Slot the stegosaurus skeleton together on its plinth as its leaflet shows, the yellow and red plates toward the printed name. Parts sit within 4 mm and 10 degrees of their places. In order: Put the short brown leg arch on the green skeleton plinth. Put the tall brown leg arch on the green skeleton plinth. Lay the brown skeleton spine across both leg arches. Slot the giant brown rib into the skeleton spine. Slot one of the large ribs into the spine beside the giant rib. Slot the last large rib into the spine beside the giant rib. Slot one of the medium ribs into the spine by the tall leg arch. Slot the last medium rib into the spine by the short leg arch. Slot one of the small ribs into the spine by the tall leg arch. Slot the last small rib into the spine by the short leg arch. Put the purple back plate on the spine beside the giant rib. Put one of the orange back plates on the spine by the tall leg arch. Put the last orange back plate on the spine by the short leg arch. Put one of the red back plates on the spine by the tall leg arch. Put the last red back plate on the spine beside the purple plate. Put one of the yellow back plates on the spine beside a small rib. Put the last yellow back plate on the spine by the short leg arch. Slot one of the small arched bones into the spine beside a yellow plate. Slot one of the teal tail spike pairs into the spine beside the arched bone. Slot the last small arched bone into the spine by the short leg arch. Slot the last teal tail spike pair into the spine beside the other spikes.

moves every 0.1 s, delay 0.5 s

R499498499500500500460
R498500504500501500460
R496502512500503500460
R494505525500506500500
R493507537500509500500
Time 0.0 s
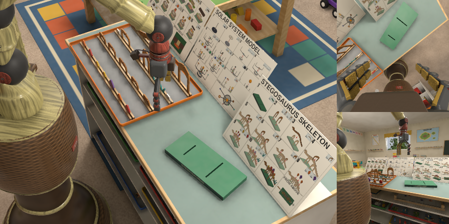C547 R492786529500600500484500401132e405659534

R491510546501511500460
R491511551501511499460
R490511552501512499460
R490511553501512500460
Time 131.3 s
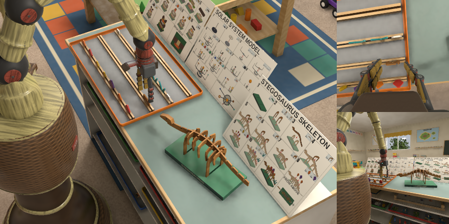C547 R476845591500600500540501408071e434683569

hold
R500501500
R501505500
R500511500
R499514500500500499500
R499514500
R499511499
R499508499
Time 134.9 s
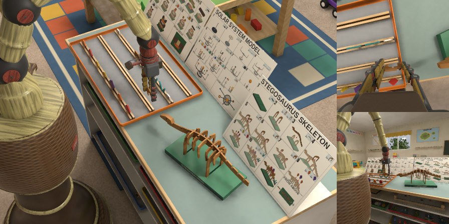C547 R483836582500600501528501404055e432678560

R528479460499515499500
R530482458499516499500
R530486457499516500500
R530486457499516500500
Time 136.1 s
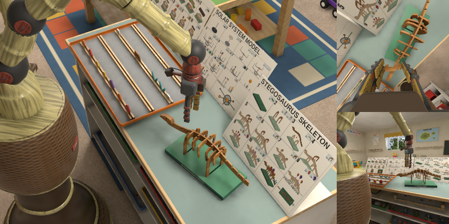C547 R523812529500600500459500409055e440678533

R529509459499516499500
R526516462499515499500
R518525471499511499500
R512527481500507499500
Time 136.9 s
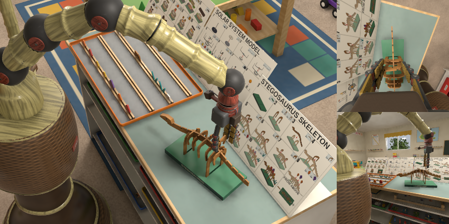C547 R548816495499600500424499436055e457699516

hold
hold
hold
hold
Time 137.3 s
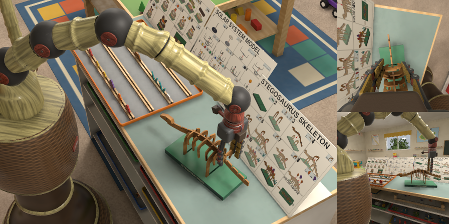C547 R549825493499600500422500438055e460704514

hold
hold
R500500501500500499500
R500501502
R500503502
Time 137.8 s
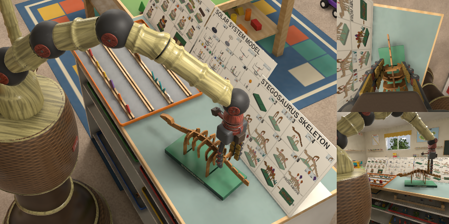C547 R549825493500600500422500438055e460704514

R499505501
R498506500
R498506499
R499504499
R499503500
hold
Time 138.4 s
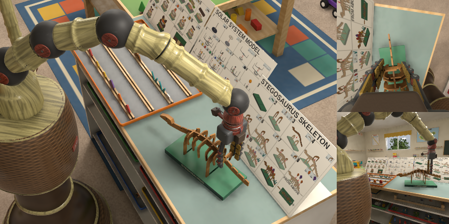C547 R550827493500600500422500438055e461705514

hold
hold
hold
hold
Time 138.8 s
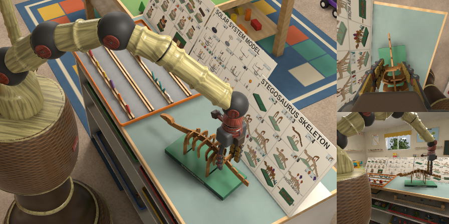C547 R550830493500600500422500438055e461707514

hold
R499497500
R499496500
R499494500
R498494500
hold
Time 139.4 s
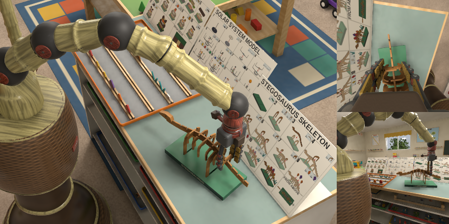C547 R550830493500600500422500438055e461707514

hold
hold
hold
hold
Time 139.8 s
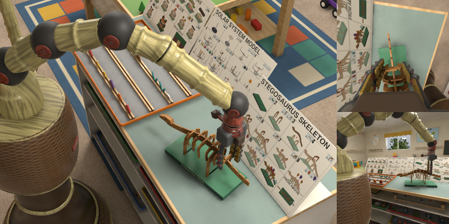C547 R550829493500600500422500438055e461706514

hold
R499498499
R500499499501499500500
R500501499
R499502499
R498502500
R498502500
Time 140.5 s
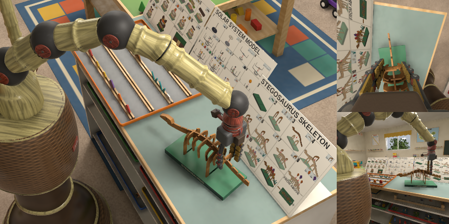C547 R550828493500600500422500438055e461706514

hold
hold
hold
hold
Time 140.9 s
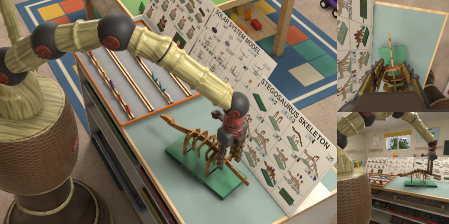C547 R550830493500600501422501437055e461707514

hold
hold
R499501500
R499503500
R499503500
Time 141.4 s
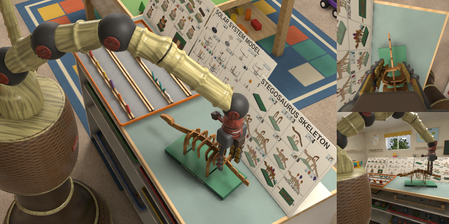C547 R550830493500600501422501437055e461707514

R499501500500500500511
hold
hold
hold
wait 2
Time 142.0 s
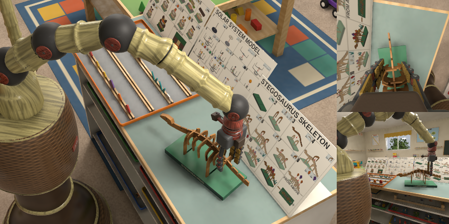C547 R550832493500600501422501437055e462708513

hold
hold
hold
R499490500
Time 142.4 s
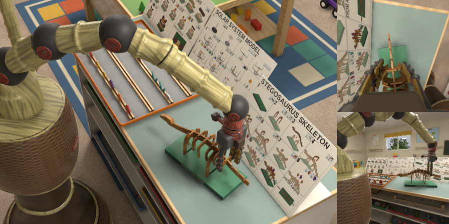C547 R550832493500600501422500437066e462708513

R498480500
R497469502
R494464507500499500504
R490465518500495500500
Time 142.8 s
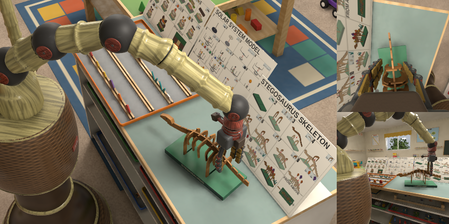C547 R550832493500600501422500437066e462708513

R484472530500492500500
R479481541500490500500
R476487546500489500500
R474492548500488501500
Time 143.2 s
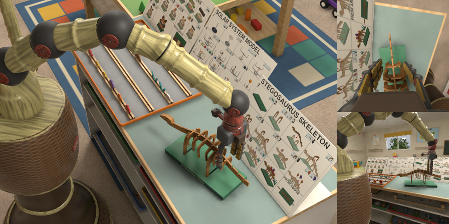C547 R549821494500600501423501437066e458701515

R474496548500488501500
R474500547501488501500
R473504547501488501500
R474506547501487500500
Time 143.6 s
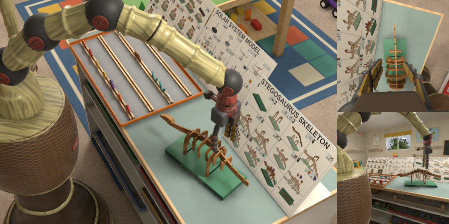C547 R541813510501600500432501427070e451690523

R474506547500488500500
R474506547500488501500
R474506547501488501500
R474508547501488500500
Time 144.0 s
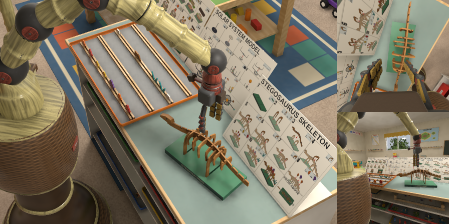C547 R531813528500600500444500417070e445683533

R474507547501488500500
R473507547501488500500
R474506547501488500500
R474507547501488500500
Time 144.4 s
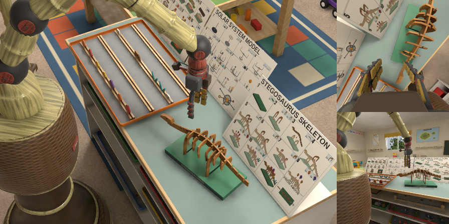C547 R521816548500600499460499408070e440679543

R474507547501488501500
R473507546501488501500
R474507547501488500500
R474507547501488500500
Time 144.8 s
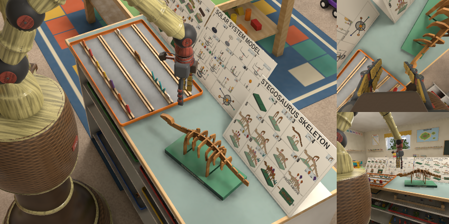C547 R510820568501600500477500403070e436678553

R474507547501488500500
R474507546501488500500
R474507547501488500500
R474507547501488500500
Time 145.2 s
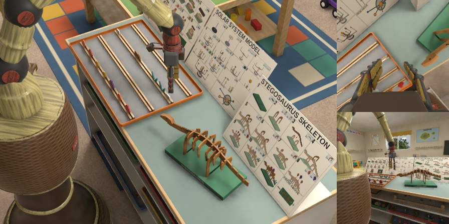C547 R498825591500600500497500400070e432678564

R474507547501488500500
R474507547501487501500
R474507547501487501500
R475507547501488500500
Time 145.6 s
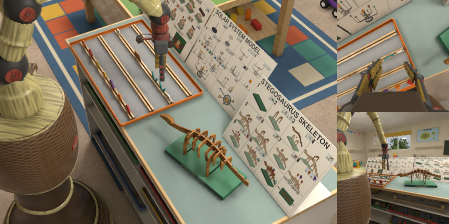C547 R487828611501600499515499401070e428680575

R475507547501488500500
R474507547501488500500
R475507545501489500500
R479511537501491500500
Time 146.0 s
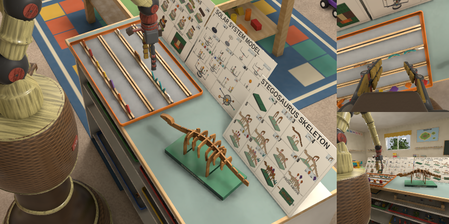C547 R476832631500600499533499406070e424684587

R485515526501493500500
R491516514501496500500
R496514505501498500500
R498510501
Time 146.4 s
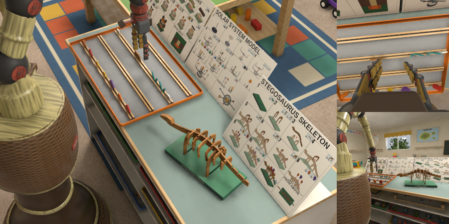C547 R467835649501600499547499412070e419689598

R499505500
R499501500501500500500
hold
hold
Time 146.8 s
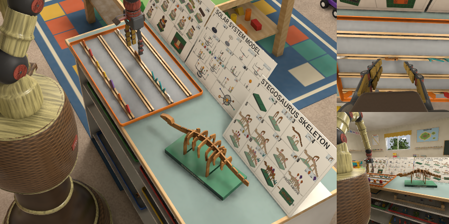C547 R461843659501600499555499416070e419695605

hold
hold
hold
hold
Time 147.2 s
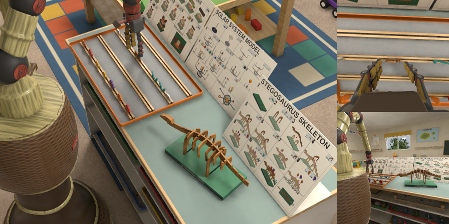C547 R461845660500600500555500416070e419696605

R498501499
R498505498500499500500
R498511498
R499514499
R499514499
R499510499
R499508499
